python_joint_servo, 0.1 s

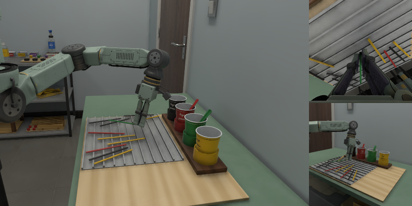R joints -62 103 85 97 62 102 -10, 665 84 73, -27 -9 -96, -44 -87 21, 6. Torso joints 517. Base. Camera 539 -736 455, 20 92 -35, 98 -20 4
arm.servo_j([-1.077, 1.802, 1.486, 1.695, 1.087, 1.789, -0.179])
arm.gripper.move(0.006)
torso.move(0.517)
base.move(0.000, 0.000, 0.000)

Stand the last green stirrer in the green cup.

arm.servo_j([-1.068, 1.806, 1.482, 1.681, 1.087, 1.787, -0.183])
arm.gripper.move(0.008)
